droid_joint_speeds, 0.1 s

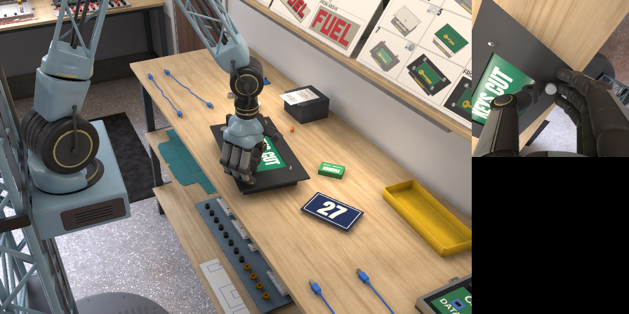R joints -20 19 -27 134 19 29 127, 507 -30 78, 0 1 -100, -86 -51 -1, 23, tips 0 -24 176, 30 20 178, 0 22 179, -30 21 178. Torso joints 488. Camera 99 -1019 869, 29 77 -57, 93 -37 -2

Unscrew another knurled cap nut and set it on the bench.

[0.01, 0.00, 0.01, 0.00, 0.00, 0.00, -0.01, 0.95, 0.000, 0.047, -0.015, 0.000, -0.024, -0.006, 0.000, -0.024, -0.008, 0.000, -0.024, -0.006, 0.000]
